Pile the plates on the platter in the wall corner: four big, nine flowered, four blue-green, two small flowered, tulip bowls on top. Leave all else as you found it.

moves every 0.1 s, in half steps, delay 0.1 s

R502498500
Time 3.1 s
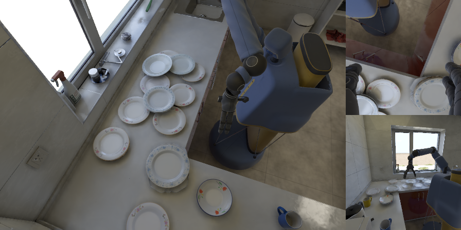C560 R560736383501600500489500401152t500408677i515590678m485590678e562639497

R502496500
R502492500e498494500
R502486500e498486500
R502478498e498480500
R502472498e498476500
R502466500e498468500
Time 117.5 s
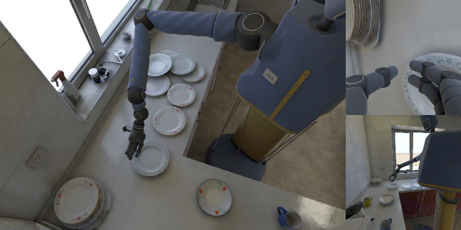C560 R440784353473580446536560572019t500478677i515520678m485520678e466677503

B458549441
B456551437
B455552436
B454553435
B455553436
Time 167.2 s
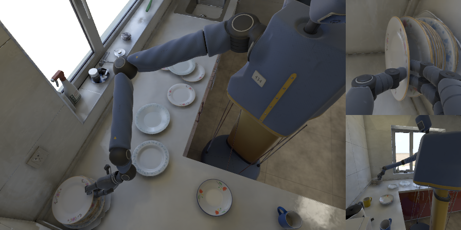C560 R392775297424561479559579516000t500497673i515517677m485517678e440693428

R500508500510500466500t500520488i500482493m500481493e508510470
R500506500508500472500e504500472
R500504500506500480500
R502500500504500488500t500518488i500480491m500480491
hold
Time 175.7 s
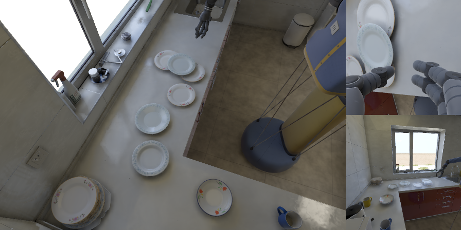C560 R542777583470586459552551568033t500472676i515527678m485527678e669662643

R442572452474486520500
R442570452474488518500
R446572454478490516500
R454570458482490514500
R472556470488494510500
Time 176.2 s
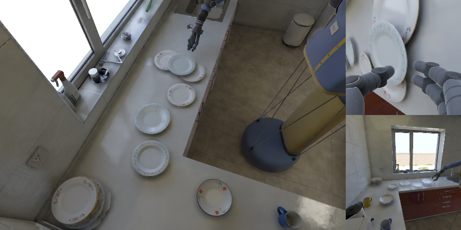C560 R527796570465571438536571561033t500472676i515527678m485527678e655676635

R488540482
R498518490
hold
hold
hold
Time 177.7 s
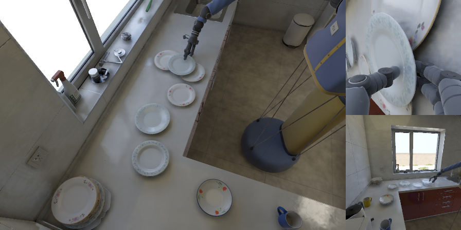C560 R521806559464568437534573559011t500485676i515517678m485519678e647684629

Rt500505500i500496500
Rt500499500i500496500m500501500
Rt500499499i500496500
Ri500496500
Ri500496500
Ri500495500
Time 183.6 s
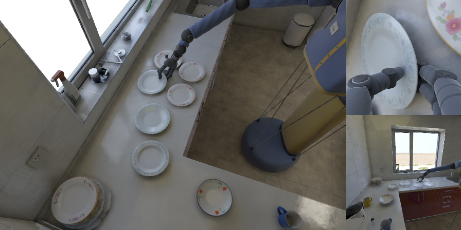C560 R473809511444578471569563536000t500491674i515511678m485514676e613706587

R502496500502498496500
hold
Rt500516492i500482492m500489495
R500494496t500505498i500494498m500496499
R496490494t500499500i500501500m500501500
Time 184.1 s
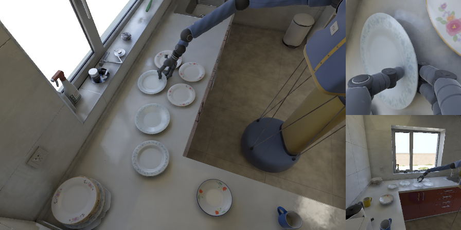C560 R473809511446579471569562537000t500491674i515512679m485514677e612705586

R498490496t500498500i500502500m500502500
R504492498t500497500i500502499m500503499
R512494502t500496500i500503499m500503499
R518496506t500493501i500507499m500506500
R524496510t500492502i500507499m500506501
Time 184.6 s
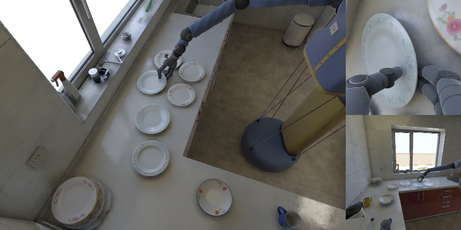C560 R474808512446579471570561537011t500485674i515518679m485520677e612704588

R528496512m500506502
R534486516t500496501i500503499m500504501
R540474520i500501499m500504501
R546452530500502500500i500499499m500501500e530474552
R554436540i500498500m500496500
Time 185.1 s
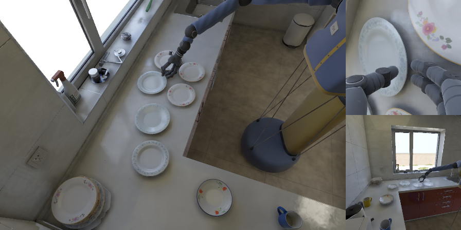C560 R483803517445579472570562537023t500479676i515523677m485526678e620701599

R560434560500504500500t500499501i500498501m500494500
R564446578500508498500i500498501
R566456588500508498500
R570466588500508498500
R574474590500510498500
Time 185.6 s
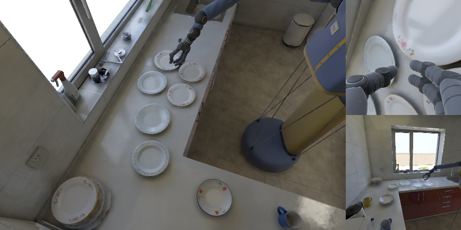C560 R498790536444579475572561533020t500478677i515521678m485521678e633694615

R576480588500510498500
R578488586500508498500
R580496586500510500500
R582508582500510500500e582478550
R580518576500508498500
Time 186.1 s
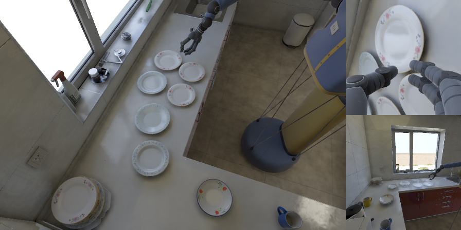C560 R521788562442579481575561525020t500478677i515521678m485520678e660686636

R560514556500506498500
R540512534500504498500
R518506516
R506500504502502500500
hold
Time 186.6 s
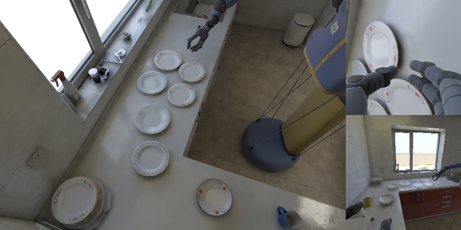C560 R531791572442580483577560522020t500478677i515521678m485520678e669684640

hold
R494510496
R484528494
R478548492
R476558492
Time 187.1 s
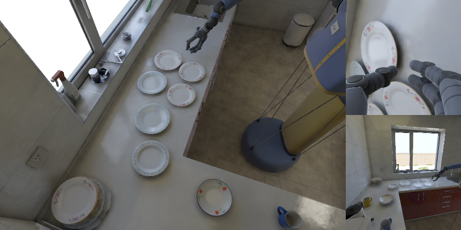C560 R527797571442580484577560522020t500478677i515521678m485520678e666688638

R484550492
R486532494
R460522486
R426518476e432526456
R402512468e416524444
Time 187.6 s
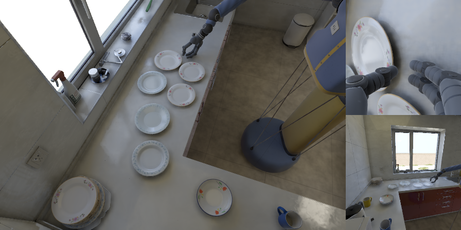C560 R517808568442580483577560522020t500478677i515521678m485520678e655695631

R398502468
R414498474
R436498480i500502501m500502501
R460496486
R476498490i500503501m500503501
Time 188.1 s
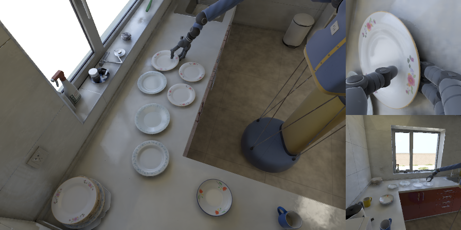C560 R497808562443580484577560522019t500478677i515519678m485519678e641698620

hold
R498498496
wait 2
R502496498t500505499m500501500
Rt500506499i500501500
R504496498t500506500
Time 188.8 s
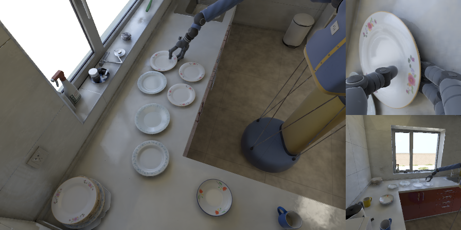C560 R495808562443580484577560522018t500480677i515521678m485521678e638698618

R506498498t500505500i500499500
R508496500t500504500i500500501
R508494500498500504500t500505500i500501500
R508490500494500516500t500505500i500501500
R510486500492500530500t500505500
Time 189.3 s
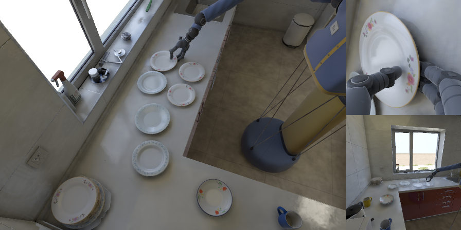C560 R495808562441579483576561522011t500487676i515520678m485521678e640699619

R512476502490500542500t500502499i500496499m500497499
R512472502486498546500t500508495i500489497m500490497
R512470502486498548500t500517490i500482494m500483494
R512468500486500550500t500521487i500479491m500480492
R514464502486500550500i500483492
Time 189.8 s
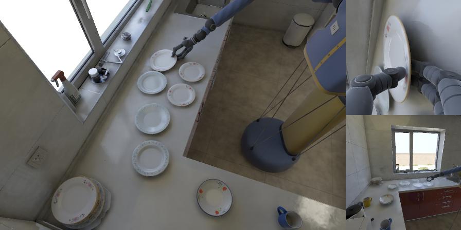C560 R497802562417550476548587514000t500495674i515516677m485516677e659708627

R516458502486500548500t500520488i500482492m500483493
R518438502490500540500t500521488i500483493
R524416500492500532500m500484494e526504510
R534396498494500522500t500523486e530476526
R546394492e538460536
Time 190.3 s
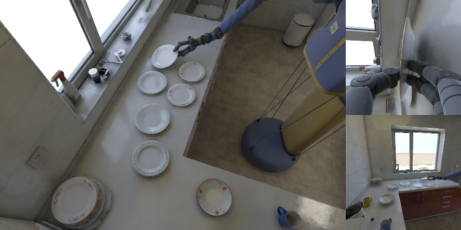C560 R502786563405518473517598505000t500493675i515515676m485516676e668710630

R554392486498500506500e544452540
R558396482e544452538
R548420486e534462528
R532446490
R514472492
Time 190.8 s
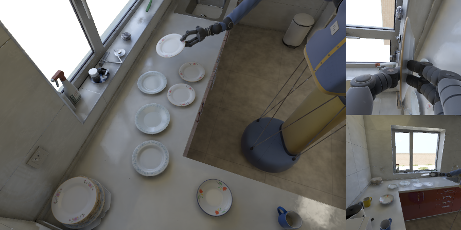C560 R515763561405515473515599504000t500493675i515515676m485516676e678699639

hold
hold
hold
R504494498500500504500
B502500502
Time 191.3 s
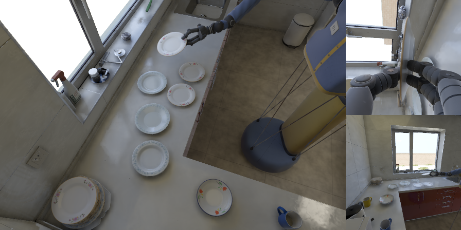C560 R516760560405515473515599504000t500493675i515515676m485516676e679697640

B507500507
B513500513
B518500518
B523501522
B528501527
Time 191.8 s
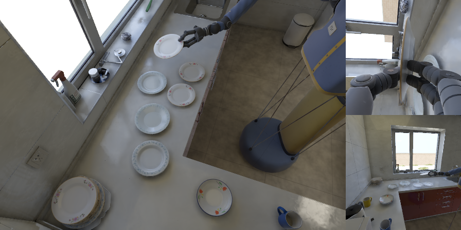C560 R505760551406515469514599505000t500493675i515515676m485516676e661698637

Rt500524485i500484494 B532501532
R504494496498500504500 B536501536
B540501540
B544502544
B547502547
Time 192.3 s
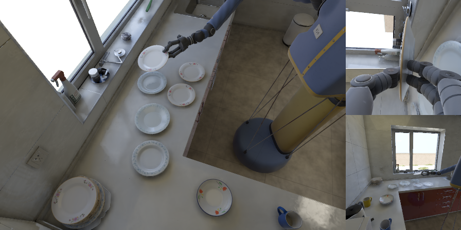C560 R479760523410514458513599506000t500493675i515515676m485516676e627698628

B549502549
B552503552
B554503553
B555503554
B555503555
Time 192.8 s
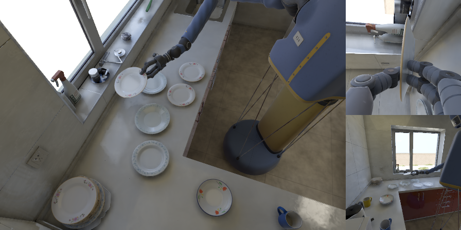C560 R440760467421514440511599508000t500493675i515515676m485516676e557698597

B555503556
B555503555
B554503554
B553503553
B551502550
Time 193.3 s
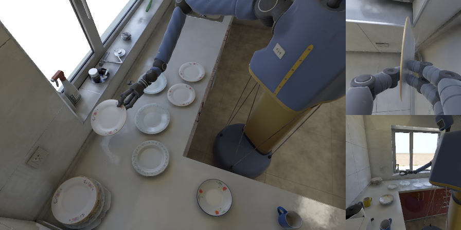C560 R416760411434514427510599510000t500493675i515515676m485516676e512698565

B548502548
B545502546
B543502542
Rt500525485m500485495 B539502538
B534502535
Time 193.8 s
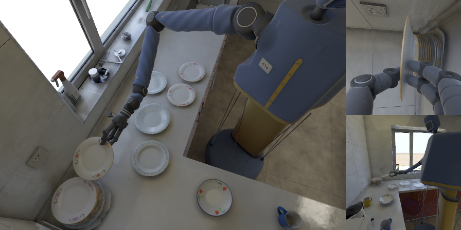C560 R403760354448514416508599512000t500493675i515515676m485516676e470698522

B530501531
B526500526
B521500521
R502494502498500502500 B516500516
B511500511
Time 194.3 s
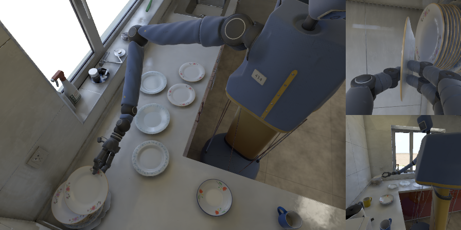C560 R400760318457514411506599513000t500493675i515516677m485516677e448698493

B506500505
hold
hold
hold
R502498498
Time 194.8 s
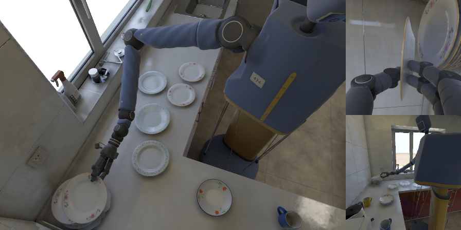C560 R400760312459514410506599513000t500493675i515516677m485516677e445698487

hold
hold
hold
hold
R476494522
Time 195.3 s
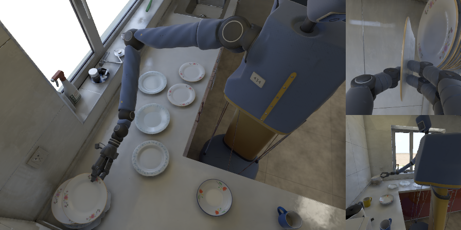C560 R399760311459514410506599513000t500493675i515516677m485516677e445698487

R446494540498496502500
R418492542498486502500
R406494534498478500500
R418494524498480500500
R444494516498484502500
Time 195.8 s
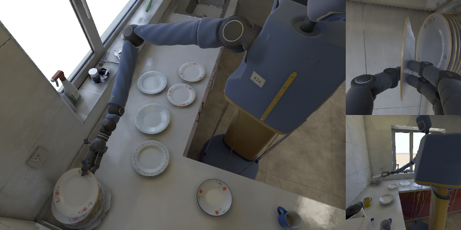C560 R381760320469514406505599513000t500493675i515516677m485516677e444693490

R474492506t500525484i500484495
hold
hold
R504494502
R502498498498500500500
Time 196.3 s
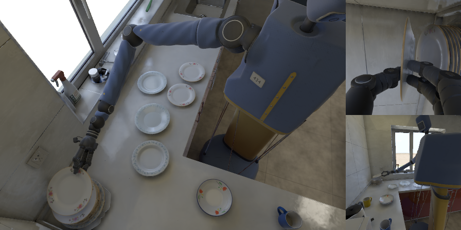C560 R376760321474514404503599513000t500493675i515516677m485516677e444692490

R504512482
R508526466
R508542466
R506546474502500500500e496528462
R506534488512500498500
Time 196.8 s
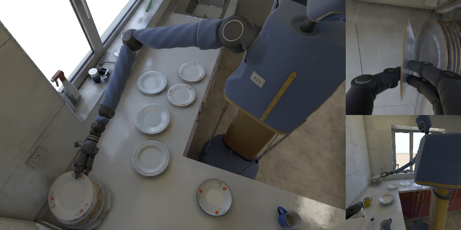C560 R376766316475514404504599513000t500493675i515516677m485516677e443697484

R504516496520502496500
R502506500528502492500
R504500498534500490500
R504498498538500490500
R502500498538500490500
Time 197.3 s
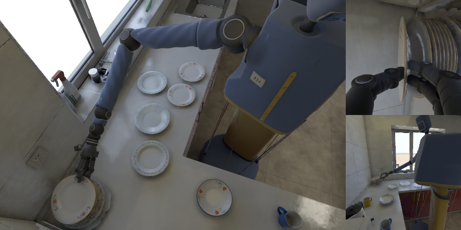C560 R377773314476538411510592537000t500496674i515516677m485517677e439689481

R502498496538500490500
R500498496538500490500i500482493m500483493
R500498496540500490500
R502500496538500490500
R504498496532500492500t500520487m500482493
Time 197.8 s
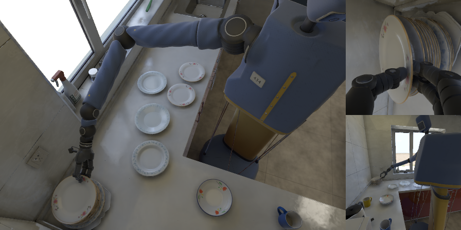C560 R376775313480565427517576563000t500497673i515517678m485517677e435682473

R504496496524500494500
R502494498514500496500
hold
Rt500519489i500480492m500480492
R504496500
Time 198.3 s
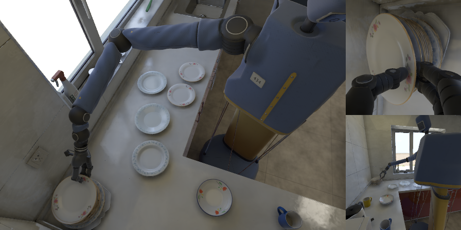C560 R376776313483578439520563575000t500498672i515517678m485518678e432679464

R504496500502500500500
hold
R502496496510498498500t500510495i500489496m500490496
R500496490524498492500t500500499i500499500m500499500
R500492486536500490500t500498500i500501500m500501500
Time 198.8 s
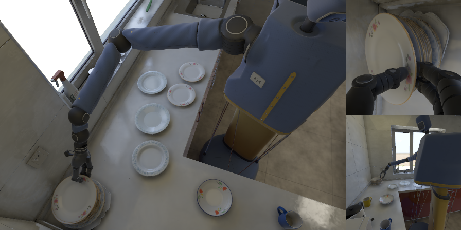C560 R376776313485581443521559578000t500497672i515518679m485519678e431677457

R502492486540500490500t500497500i500502499m500502499e484466382
R502492488540500490500t500496500i500502499m500502499e488464370
R500494488540500490500t500485502i500506499m500506499
R502498494540500490500t500473504i500515499m500515499
R506502506540502490500t500464503i500523498m500524498
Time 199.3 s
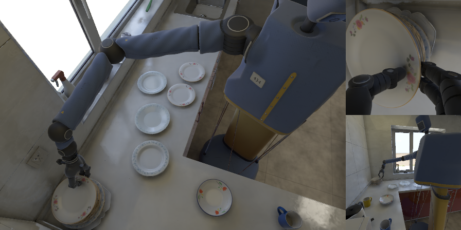C560 R376776311493595470524530592010t500491672i515524679m485525678e428670433

R510500516534502494500t500477502i500522498m500523498e508468384
R512500524524500496500t500489501i500518498m500517499e508464430
R508484526508500500500i500503500m500502501e500468488
R506468520492500504500i500493501m500492501e492476538
R506460510484500504500i500490501m500488501e492484556
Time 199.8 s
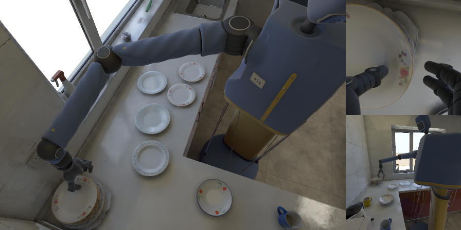C560 R377777315498600493526508596068t500460676i515549677m485550677e429662416

R506468506486500502500i500492501
R504480500492500502500
hold
R504496496
hold
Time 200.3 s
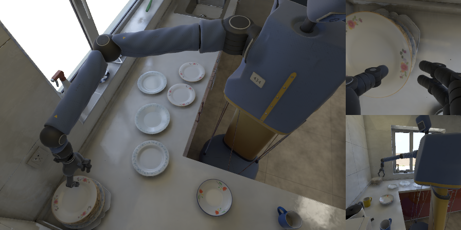C560 R377770316495599483526517595057t500460676i515539678m485539678e427658426

hold
R522492512494490500500t500508500i500492500m500492500
R546486522490480502500t500512500i500488500m500488500
R572484536482468504500t500512500i500488500m500488500
R594482544476458502500t500508500i500493500
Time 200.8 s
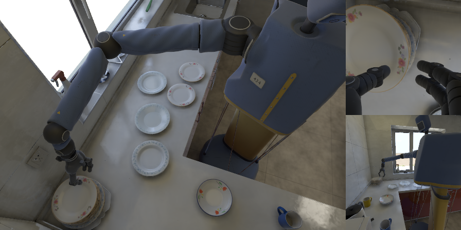C560 R381770318496598480519521596044t500466677i515533678m485533678e427658434

R608490552474452498500t500506499i500495499m500495499
R612498552472450496500t500502500i500498500m500498500e518514624
R612510552472448494500t500504499i500496499m500496499e524516616
R610516554472448490500t500514495i500489497m500489497e526518602
R610524554472448486500t500501500i500499500m500499500e526522586
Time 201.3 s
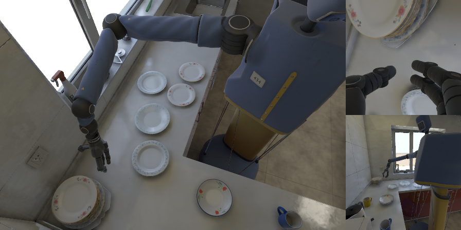C560 R409768330509591459478542588027t500475676i515524678m485524678e431661468

R608532554474448486500t500508498i500494499m500494499e522524566
R604542554476448484500t500494503i500503502m500503502e516524542
R598546550478452482500t500502500i500498500m500498500e510522522
R576538540484462484500t500495502i500503501m500503501
R554528528490474488500m500502501
